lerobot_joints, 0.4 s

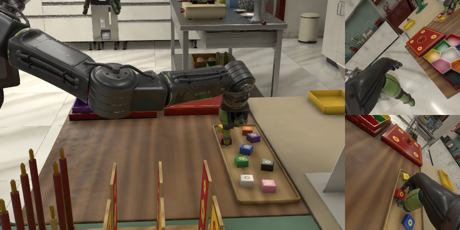R joints 54 56 -51 61 101 -67 -61, 547 -412 20, 0 0 -100, 62 78 0, 13, tips 15 27 124, 16 67 125, 7 43 69, -10 41 62, -21 40 55. L joints 75 57 -42 100 85 -89 3, 500 274 275, 1 0 -100, -82 57 0, 96, tips 15 12 123, 21 -106 124, 4 -106 125, -13 -107 122, -28 -104 102. Torso joints 324. Base. Camera -118 -1213 495, 49 79 -37, 85 -53 -1
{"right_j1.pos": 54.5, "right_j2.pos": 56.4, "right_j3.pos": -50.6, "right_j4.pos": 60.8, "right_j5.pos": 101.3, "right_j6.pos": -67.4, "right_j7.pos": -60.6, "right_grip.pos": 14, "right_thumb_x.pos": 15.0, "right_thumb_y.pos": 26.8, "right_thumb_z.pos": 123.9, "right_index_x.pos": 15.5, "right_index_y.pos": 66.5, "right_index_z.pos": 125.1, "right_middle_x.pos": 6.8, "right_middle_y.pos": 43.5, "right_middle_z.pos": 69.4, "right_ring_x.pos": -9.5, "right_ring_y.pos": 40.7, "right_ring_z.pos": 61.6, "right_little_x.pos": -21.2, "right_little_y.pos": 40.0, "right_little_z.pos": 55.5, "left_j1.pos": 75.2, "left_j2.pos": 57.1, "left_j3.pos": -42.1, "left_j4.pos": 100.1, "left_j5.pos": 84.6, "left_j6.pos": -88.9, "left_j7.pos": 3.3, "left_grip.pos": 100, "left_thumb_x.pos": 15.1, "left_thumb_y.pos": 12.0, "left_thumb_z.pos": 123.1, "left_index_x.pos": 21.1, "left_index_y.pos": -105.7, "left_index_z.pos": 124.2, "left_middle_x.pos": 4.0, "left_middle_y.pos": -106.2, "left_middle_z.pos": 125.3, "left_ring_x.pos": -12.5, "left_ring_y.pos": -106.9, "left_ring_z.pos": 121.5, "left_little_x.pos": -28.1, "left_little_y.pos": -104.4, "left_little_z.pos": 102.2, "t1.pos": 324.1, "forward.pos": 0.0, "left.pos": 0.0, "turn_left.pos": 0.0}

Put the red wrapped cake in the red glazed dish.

{"right_j1.pos": 55.8, "right_j2.pos": 57.4, "right_j3.pos": -50.3, "right_j4.pos": 62.7, "right_j5.pos": 100.8, "right_j6.pos": -68.8, "right_j7.pos": -58.3, "right_grip.pos": 0, "right_thumb_x.pos": 15.0, "right_thumb_y.pos": 30.5, "right_thumb_z.pos": 123.3, "right_index_x.pos": 15.9, "right_index_y.pos": 63.2, "right_index_z.pos": 124.4, "right_middle_x.pos": 6.7, "right_middle_y.pos": 43.5, "right_middle_z.pos": 68.7, "right_ring_x.pos": -9.7, "right_ring_y.pos": 40.5, "right_ring_z.pos": 62.1, "right_little_x.pos": -20.9, "right_little_y.pos": 40.0, "right_little_z.pos": 55.1, "left_j1.pos": 75.2, "left_j2.pos": 57.1, "left_j3.pos": -42.1, "left_j4.pos": 100.1, "left_j5.pos": 84.6, "left_j6.pos": -88.9, "left_j7.pos": 3.3, "left_grip.pos": 100, "left_thumb_x.pos": 15.1, "left_thumb_y.pos": 12.0, "left_thumb_z.pos": 123.1, "left_index_x.pos": 21.1, "left_index_y.pos": -105.7, "left_index_z.pos": 124.2, "left_middle_x.pos": 4.0, "left_middle_y.pos": -106.2, "left_middle_z.pos": 125.3, "left_ring_x.pos": -12.5, "left_ring_y.pos": -106.9, "left_ring_z.pos": 121.5, "left_little_x.pos": -28.1, "left_little_y.pos": -104.4, "left_little_z.pos": 102.2, "t1.pos": 324.1, "forward.pos": -0.1, "left.pos": 0.2, "turn_left.pos": 0.0}
